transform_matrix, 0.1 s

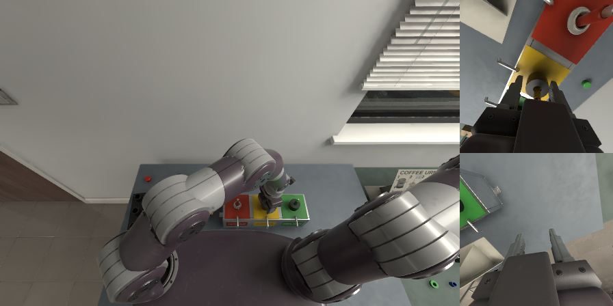R 178 -439 983, 1 -1 -100, -28 -96 0, 52. L 316 -157 929, 0 0 -100, 95 32 0, 55. Base. Head 0 55. Camera 13 -3 1736, 57 0 -82, 0 -100 0
right matrix: 0.961 -0.277 0.006 0.178 -0.277 -0.961 -0.005 -0.439 0.008 0.003 -1.000 0.983; gripper: 0.052
left matrix: -0.322 0.947 -0.002 0.316 0.947 0.322 0.003 -0.157 0.004 -0.001 -1.000 0.929; gripper: 0.055
base: 0.000 0.000 0.000
head: 0.001 0.959

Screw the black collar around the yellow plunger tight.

right matrix: 0.961 -0.277 0.007 0.178 -0.277 -0.961 -0.006 -0.439 0.008 0.003 -1.000 0.983
left matrix: -0.324 0.946 -0.003 0.316 0.946 0.324 0.004 -0.157 0.005 -0.002 -1.000 0.929; gripper: 0.039
head: 0.004 0.960
